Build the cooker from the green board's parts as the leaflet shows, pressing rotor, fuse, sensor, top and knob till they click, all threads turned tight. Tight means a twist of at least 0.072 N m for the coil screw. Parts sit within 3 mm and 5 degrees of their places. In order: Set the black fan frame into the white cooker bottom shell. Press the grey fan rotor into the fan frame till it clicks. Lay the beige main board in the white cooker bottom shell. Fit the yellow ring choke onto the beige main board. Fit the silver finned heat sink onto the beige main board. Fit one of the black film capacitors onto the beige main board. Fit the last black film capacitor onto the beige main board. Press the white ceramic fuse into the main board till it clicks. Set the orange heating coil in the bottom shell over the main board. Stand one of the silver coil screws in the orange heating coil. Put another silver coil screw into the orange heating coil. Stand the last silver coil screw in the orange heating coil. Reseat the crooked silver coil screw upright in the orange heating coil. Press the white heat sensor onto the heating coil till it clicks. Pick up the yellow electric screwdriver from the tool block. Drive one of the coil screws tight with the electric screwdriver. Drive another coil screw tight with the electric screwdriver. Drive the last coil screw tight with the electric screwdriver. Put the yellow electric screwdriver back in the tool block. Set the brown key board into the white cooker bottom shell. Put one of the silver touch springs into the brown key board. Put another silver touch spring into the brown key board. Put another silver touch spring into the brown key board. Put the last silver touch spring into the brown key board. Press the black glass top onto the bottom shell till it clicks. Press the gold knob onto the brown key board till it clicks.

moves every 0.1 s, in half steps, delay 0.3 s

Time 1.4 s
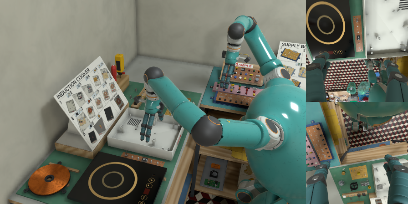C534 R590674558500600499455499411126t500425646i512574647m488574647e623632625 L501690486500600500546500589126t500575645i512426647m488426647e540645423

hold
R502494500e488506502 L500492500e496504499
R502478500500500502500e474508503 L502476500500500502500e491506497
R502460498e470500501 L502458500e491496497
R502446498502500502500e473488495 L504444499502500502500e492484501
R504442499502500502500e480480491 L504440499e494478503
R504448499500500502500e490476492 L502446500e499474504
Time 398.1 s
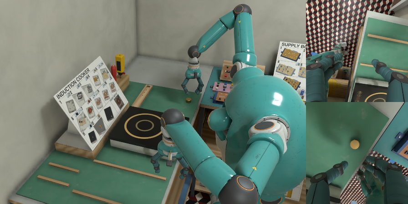C534 R556725608501600490598501521042t500470645i512530647m488529647e610615616 L516697432500600503402499519070t500544646i512457647m488457647e552647365

R500504500
hold
hold
R500502500
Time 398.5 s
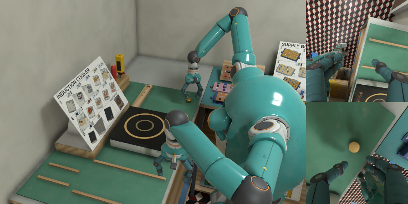C534 R556731608502600491598500521042t500470645i512530647m488529647e607619619 L518695428500600503402499518070t500544646i512457647m488457647e557645363

hold
hold
hold
R497474503
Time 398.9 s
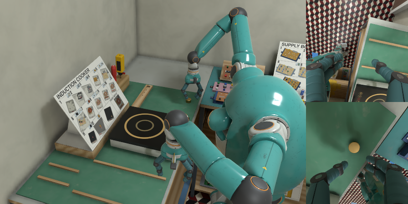C534 R556732608502600491598500521042t500470645i512530647m488529647e607619619 L518695428500600503402499518070t500544646i512457647m488457647e556645363

R494454507502500499500
R487464514504502498500
R483492520504504500500
R487522514
R496540506
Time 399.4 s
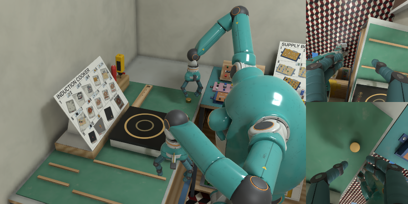C534 R556727609502600492598500521042t500470645i512530647m488529647e609616617 L518695428500600503402499518070t500544646i512457647m488457647e556645363

R500534500
R500520500
R500510500
hold
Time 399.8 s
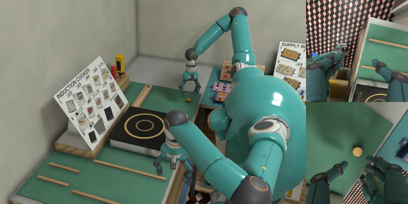C534 R553731612502600493598500519042t500470645i512530647m488529647e606620620 L518696428500600503402499518070t500544646i512457647m488457647e556645363

R500502500
hold
hold
hold
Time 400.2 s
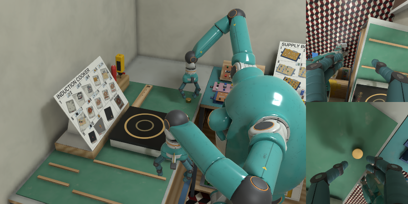C534 R553733612502600494598500519042t500470645i512530647m488529647e606621621 L518695428500600503402499518070t500544646i512457647m488457647e556645363

hold
R498516510
R495532519498500501500
R497536514
R499528507 L500500500
R499522503
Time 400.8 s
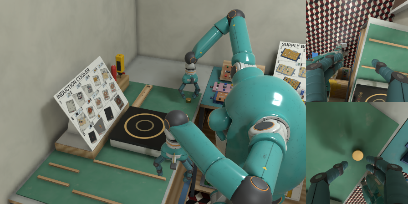C534 R553735613502600493598500519042t500470645i512530647m488529647e606622621 L518695428500600503402499518070t500544646i512457647m488457647e556645363

R500520500
R500512500
hold
hold
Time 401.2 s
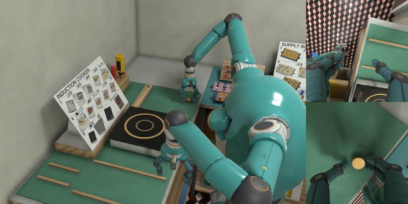C534 R553741615501600493598500519042t500470645i512530647m488529647e604628624 L518695428500600503402499518070t500544646i512457647m488457647e556645363

R500502500
R500498500
R499498503
hold
hold
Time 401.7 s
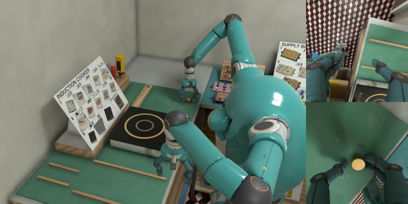C534 R553741615502600493598500519042t500470645i512529646m488529647e604629625 L518696428500600503402499518070t500544646i512457647m488457647e556645363

R501500502
hold
R500500500
hold
hold
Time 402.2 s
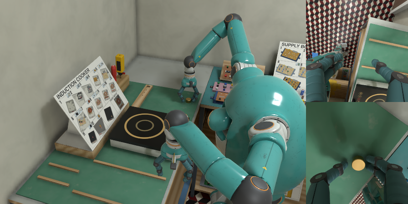C534 R553741615501600493598500519042t500470645i512530646m488529647e604629625 L518695428500600503402499518070t500544646i512457647m488457647e557645363

hold
Rt500504500i500495500m500495500
hold
Rt500504500i500495500m500495500
Rt500504500i500495500m500495500
Rt500504500i500495500m500495500
Rt500504500i500495500m500495500
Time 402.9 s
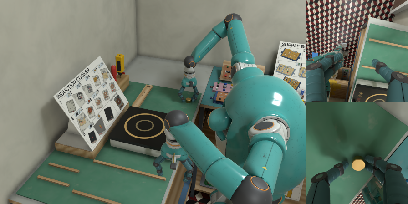C534 R553741615501600493598500519037t500472645i512527646m488526647e604629625 L518695428500600503402499518070t500544646i512457647m488457647e557645363

Rt500504500i500495500m500495500
Rt500501500i500495500m500495500
Rt500505499i500496499m500496499
Rt500518493i500486495m500486495
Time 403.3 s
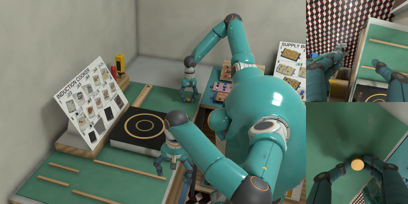C534 R553741615501600493598500519027t500477645i512521646m488521647e604629625 L518695428500600503402499518070t500544646i512457647m488457647e557645363

Rt500530485i500478490m500478490
Rt500533482i500475488m500475488
R500482500t500532483i500474488m500475488
R500454500t500531484
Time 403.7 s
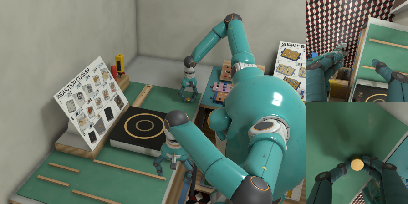C534 R553741615501600493598500519022t500479645i512519646m488518646e604629625 L518696428500600503402499518070t500544646i512457647m488457647e557645363

R502424499i500473488m500475489
R500404496
R495402478502492499500
R487414453501478497500
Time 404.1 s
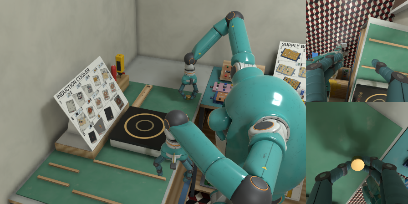C534 R553732615501600493598500519020t500481644i512519646m488517646e606621621 L518695428500600503402499518070t500544646i512457647m488457647e556645363

R481436430501462497500
R475464411501450497500e491522519
R475484409500450496500
R477492419498458496500
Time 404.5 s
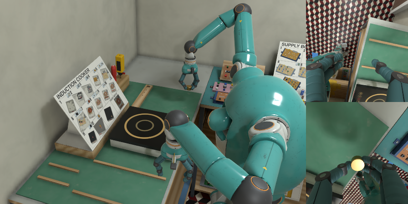C534 R550713606503600494594499534020t500481644i512519646m488517646e611613614 L518696428500600503402499518070t500544646i512457647m488457647e556645363

R479494429499462498500
R482492436500466500500
R484492446500472500500e443658556
R484494451500476500500e430640534
